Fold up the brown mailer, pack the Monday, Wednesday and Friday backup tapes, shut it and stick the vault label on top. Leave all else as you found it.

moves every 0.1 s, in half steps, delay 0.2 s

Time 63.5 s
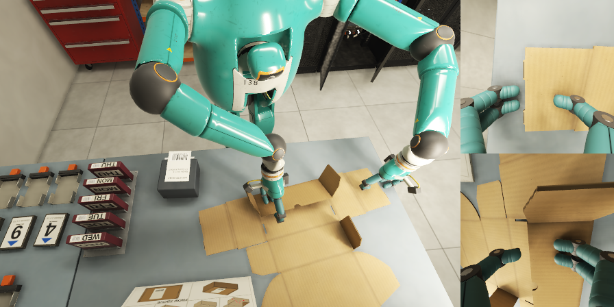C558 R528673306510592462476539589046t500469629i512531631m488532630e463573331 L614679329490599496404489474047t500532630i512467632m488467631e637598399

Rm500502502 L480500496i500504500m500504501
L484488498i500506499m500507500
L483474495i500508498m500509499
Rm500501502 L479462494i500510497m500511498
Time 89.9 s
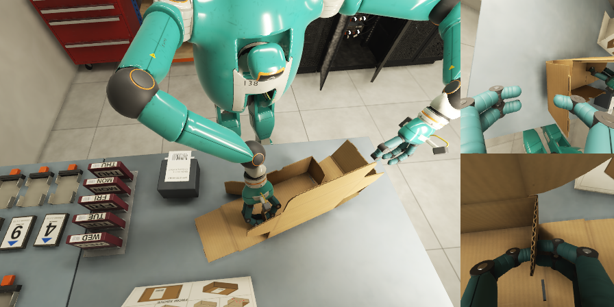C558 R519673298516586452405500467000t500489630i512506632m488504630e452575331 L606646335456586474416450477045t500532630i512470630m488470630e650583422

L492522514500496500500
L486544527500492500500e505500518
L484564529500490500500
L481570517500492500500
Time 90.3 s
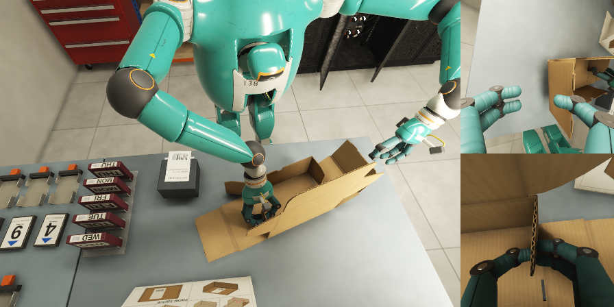C558 R519673298516586453405500467000t500489630i512506632m488504630e452575331 L605649338457586473417451476045t500532630i512470630m488470630e650583422

L472568503499496502500
L466548488495500503500
L455516481492502506500
L446488477490502507500
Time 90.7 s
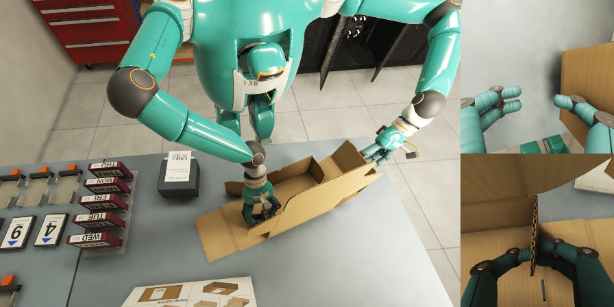C558 R519673298516586453405500467000t500489630i512506631m488504630e452575331 L599663340457585471418449472045t500532630i512470630m488470630e650588423

L441474473489502509500
L435476471488502511500
Rt500508495i500490492 L430486468487502511500
L426496467485502510500
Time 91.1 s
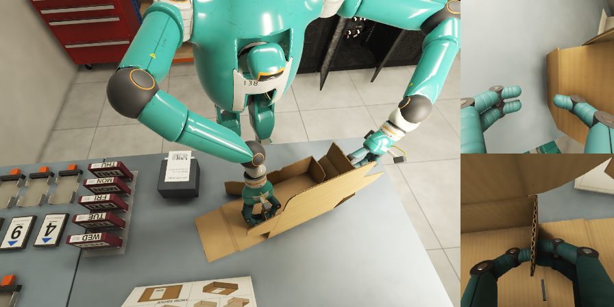C558 R519673298516586453405500467000t500489630i512506631m488504630e452575331 L588660335452580465421443477044t500532630i512470630m488470630e648591419

L428504467487502503500e478516459
L433512473491500493500e473508449
L443522480500496479500
L448536485507492467500t500505503
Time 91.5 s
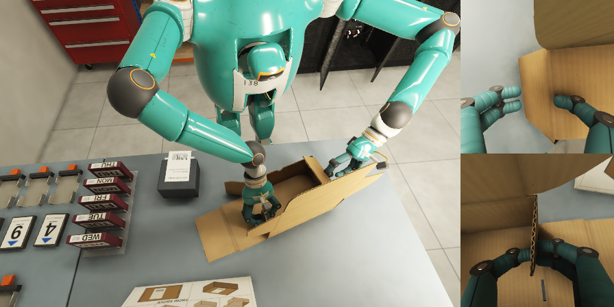C558 R519673297516586452405500468000t500489629i512506631m488504630e452575331 L573659327448575458423438484042t500529627i512470630m488470630e645595412

L464550488506486450500t500506505
L485546485500480440500t500503503
Rt500508496m500493497 L497540487498480448500
L501534490498486462500
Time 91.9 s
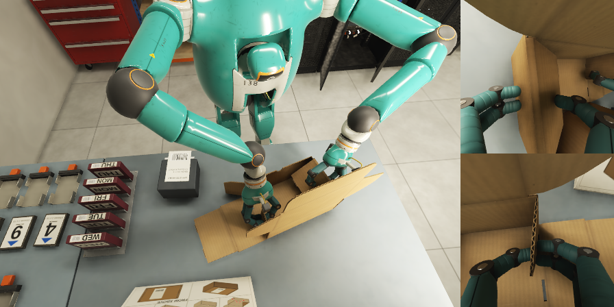C558 R519673297516586453405500468000t500489629i512506631m488504630e452575331 L565667324474587457410462477047t500533629i512469630m488470630e636596398

L502524494500492479500t500498500i500501501
hold
Lt500497499
Lt500497499
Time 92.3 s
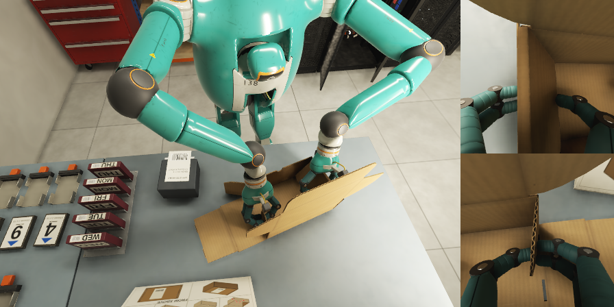C558 R519673297516586453405500468000t500489629i512506631m488504630e452575331 L565672322499589455407483469049t500534631i512468631m488469630e626599387

Lt500496499i500502500
Lm500502500
Lt500497499
Li500502500
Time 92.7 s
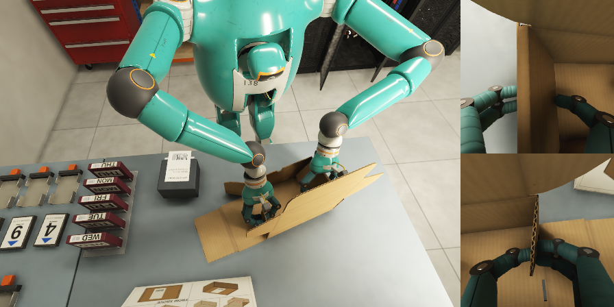C558 R519673297516586453405500468000t500489629i512506631m488504630e452575331 L565673322499590456407483469047t500533630i512469631m488469630e626600387

hold
Lt500497498
Li500502499
Ri500489491 L501502498
hold
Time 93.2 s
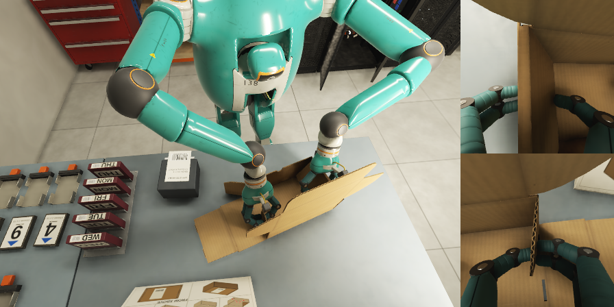C558 R519673297516586453405500468000t500489629i512506631m488504630e452575331 L565673322499590456407483469046t500532630i512469631m488469630e626600387

Lt500499500i500502500
L499500498
Lm500502501
Lt500499501
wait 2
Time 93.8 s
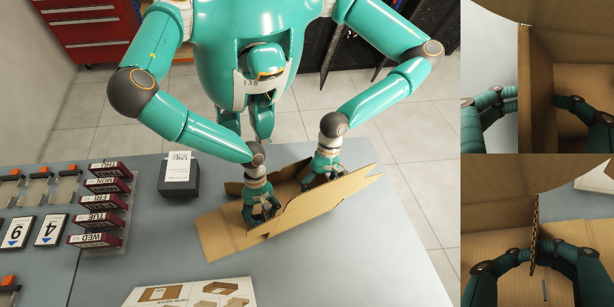C558 R519673297516586452405500468000t500489629i512506631m488504630e452575331 L566673322499590456407483469044t500531630i512469631m488469631e626600387

hold
Lm500502499
hold
Lt500500501
Rm500494498
hold
hold
Lt500501500
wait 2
Lm500501499
Lt500499500
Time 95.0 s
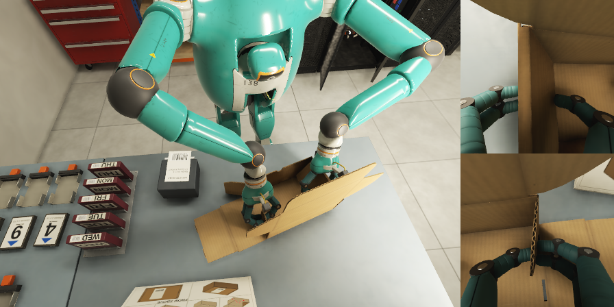C558 R519673297516586452405500468000t500489629i512506631m488504631e452575331 L566673322499590456407483469046t500532631i512469631m488470631e626600387

hold
hold
Li500503499
hold
hold
hold
Rt500508497i500488490
Lt500498500m500502500
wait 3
Li500502500
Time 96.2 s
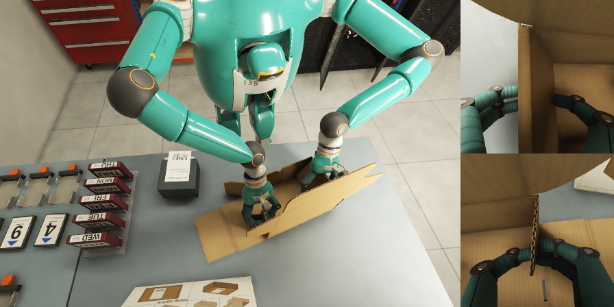C558 R519673297516586453405500468000t500489630i512506631m488504631e452575331 L566673322499590456407483469045t500532631i512470630m488469630e626600387

Lt500499499
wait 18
L500500500499500498500
L500500500497500497500
L502500501497500497500t500499500i500501500m500501500
L504500501497500497500
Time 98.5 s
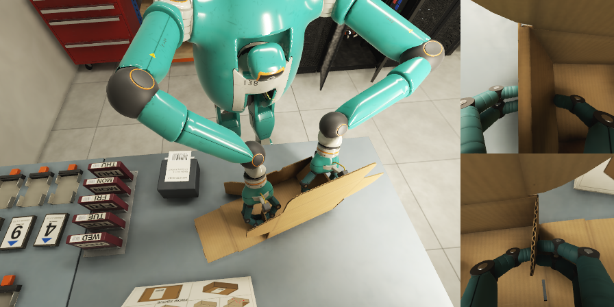C558 R519673297516586453405500468000t500489630i512506631m488504631e452575331 L566673322500589455406484468045t500532630i512470631m488470630e626600387

L506500502497500497500
L508502502497498497500
L510502503499498496500
L509502505502498494500m500499500
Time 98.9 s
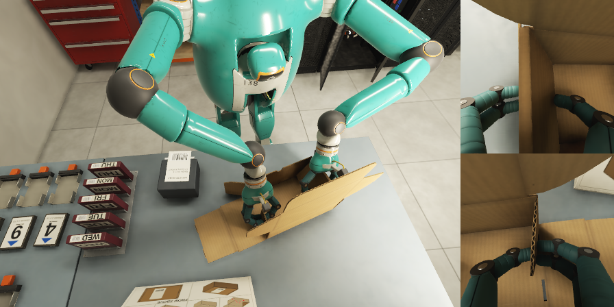C558 R519673297516586453405500468000t500489630i512506630m488504631e452575331 L566673323502588453406485469045t500532631i512470631m488470631e626600387

L509500505502496492500t500499500i500499500
L510500503502496492500
L508500502504496493500
L508500502504494493500
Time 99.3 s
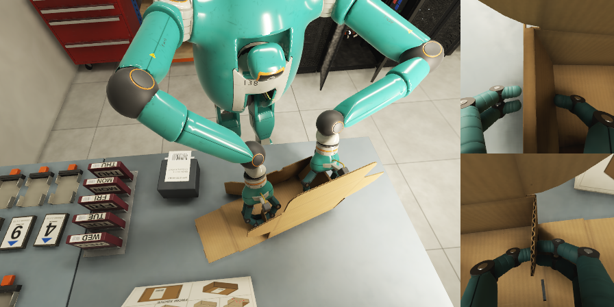C558 R519673297516586453405500468000t500489630i512506630m488504631e452575331 L568673323507588453406489467045t500532631i512470631m488470631e626600387

L506500502503494490500
L506500502502496492500
hold
L502502501501500498500
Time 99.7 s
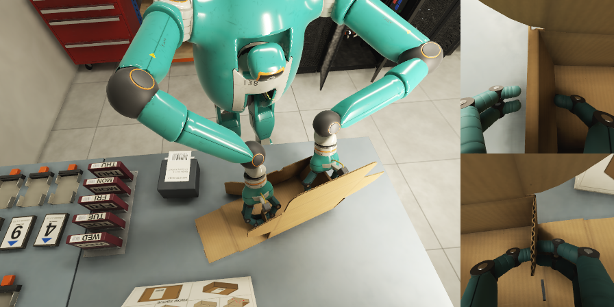C558 R519673297517586453405500467000t500489630i512506630m488504631e452575331 L570673324514589456407496463046t500532631i512469631m488469631e624599385

hold
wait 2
Rt500507497i500489492m500493497
L497500497498502506500t500502502i500497503m500497503
L489500495493510517500
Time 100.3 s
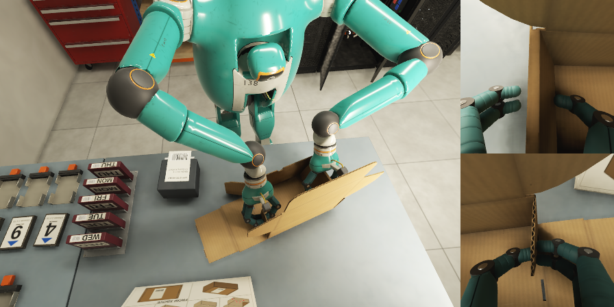C558 R519673297517586453405500467000t500489630i512506630m488504631e452575331 L570673324515589456407497463046t500532631i512469631m488469631e623599385

L485500494492514523500t500502502i500497502m500497502
L492502498494508515500t500502501
L496500499
hold
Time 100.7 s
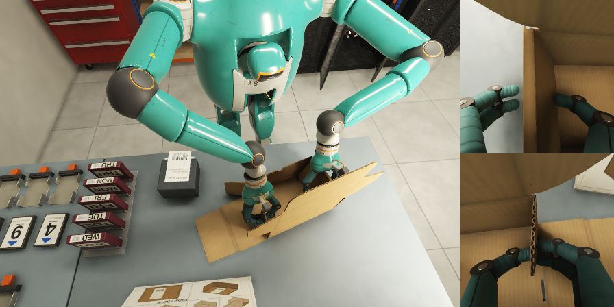C558 R519673297517586453405500467000t500489630i512506630m488504631e452575331 L568673323504588452406487468050t500534633i512467633m488467633e626600388

hold
hold
Lt500499498i500505497m500505497
hold
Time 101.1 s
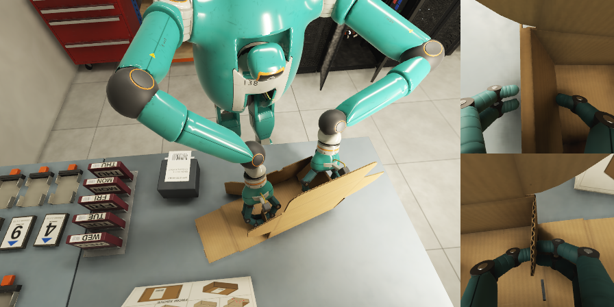C558 R519673297517586453405500467000t500489630i512506630m488504631e452575331 L567673323501587451406484469053t500536633i512466633m488466633e627600389

hold
Rm500492496 Li500505500m500505500
Lt500499500i500505500m500505500
Li500505500m500505500
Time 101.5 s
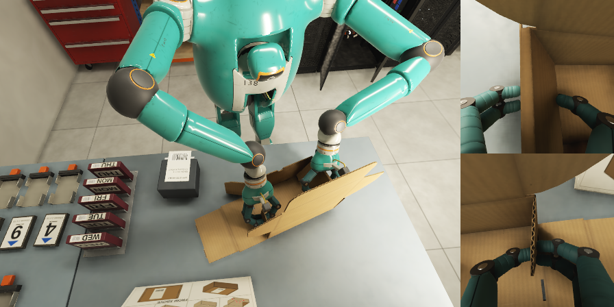C558 R519673297517586453405500467000t500489630i512506630m488504631e452575331 L567673323501587451406484469048t500536632i512471631m488471630e627601389

Lt500498500i500501500m500501500
Lt500490497i500506498m500505498
Lt500482493i500511495m500511495
Lt500479491i500516493m500515493
